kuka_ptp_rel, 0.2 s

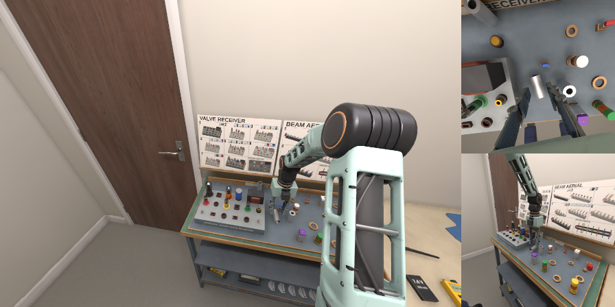R joints 5 36 8 104 -8 40 0, 517 13 74, 0 0 -100, 13 -99 0, 41. Torso joints 377. Base. Camera 7 151 714, 82 15 -55, 18 -98 0

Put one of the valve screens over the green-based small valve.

PTP_REL {A1 -0.14, A2 1.62, A3 0.03, A4 -0.04, A5 -0.64, A6 -1.56, A7 -0.84}
